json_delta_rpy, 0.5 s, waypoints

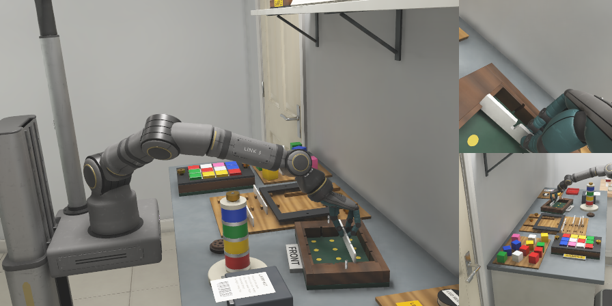R 623 -235 966, 4 -4 -100, 96 -27 5, 0, tips 12 31 105, 17 43 106, 3 45 105. Base. Camera 206 -1229 1493, 14 95 -28, 98 -17 -7

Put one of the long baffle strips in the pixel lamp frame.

{"arm": {"position": {"x": -0.4, "y": -0.7, "z": -2.5}, "rotation": {"roll": 1.6, "pitch": -0.2, "yaw": 0.1}, "thumb": {"thumb_x": 1.2, "thumb_y": 8.3, "thumb_z": -2.6}, "index": {"index_x": -0.3, "index_y": -3.3, "index_z": -2.1}, "middle": {"middle_x": 0.2, "middle_y": -2.4, "middle_z": -1.1}}}
